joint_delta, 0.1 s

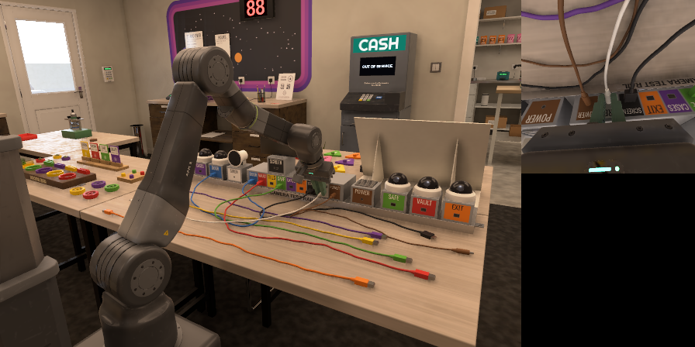R joints 6 39 75 5 37 -9, 698 -125 58, 49 0 -87, 1 100 0, 9. Torso joints 299. Base. Camera -305 -561 453, 80 53 -29, 55 -84 -3

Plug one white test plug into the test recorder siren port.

R500498504500494501491 B500500500
